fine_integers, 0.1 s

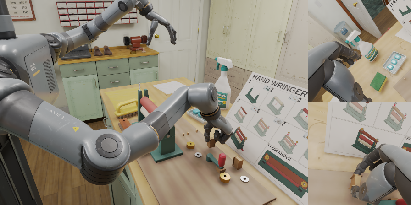R 685 -99 56, -17 25 -95, 95 -20 -22, 8, tips 16 30 123, 25 64 124, 6 44 68, -13 40 60. L 569 252 367, 0 0 -100, -100 0 0, 96, tips 17 13 122, 29 -106 123, 6 -107 125, -18 -107 121. Base. Camera 365 -676 503, 16 89 -42, 98 -18 -2
68456,-9883,5641,-22248,-17548,-308,765,1582,2967,12303,2504,6379,12436,560,4386,6835,-1324,4022,6008,56907,25233,36692,22207,-22215,1,9600,1693,1270,12194,2906,-10598,12349,560,-10690,12459,-1799,-10701,12099,0,0,0

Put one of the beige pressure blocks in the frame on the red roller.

67307,-8638,8921,-21376,-18591,-95,0,1784,4110,12019,2411,5276,12124,560,4387,6600,-1323,4123,5774,56884,25244,36698,22210,-22217,5,9600,1693,1270,12194,2906,-10598,12349,560,-10690,12459,-1799,-10701,12099,0,0,0
